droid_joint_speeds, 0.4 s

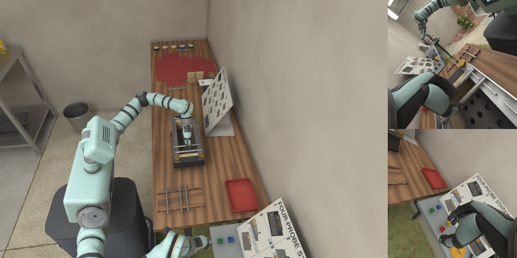R joints 90 108 -62 115 121 -71 37, 489 -353 1050, 0 0 -100, 96 28 0, 33, tips 13 17 105, 20 62 105, 5 62 106. L joints 86 79 -58 99 150 -86 -25, 506 216 1006, 3 0 -100, -4 100 0, 18, tips 13 -24 104, 18 -55 105, 4 -55 106. Torso joints 174. Base. Camera 430 -666 2026, 9 69 -72, 99 -13 0

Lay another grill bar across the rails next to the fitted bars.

[0.00, 0.00, 0.00, 0.00, 0.00, 0.00, 0.00, 0.60, 0.000, 0.000, 0.000, 0.000, 0.000, 0.000, 0.000, 0.000, 0.000, 0.15, 0.00, -0.04, 0.27, -0.32, 0.31, 0.56, 0.77, 0.000, 0.000, 0.000, 0.000, 0.000, 0.000, 0.000, 0.000, 0.000, 0.000, 0.000, 0.000, 0.000]
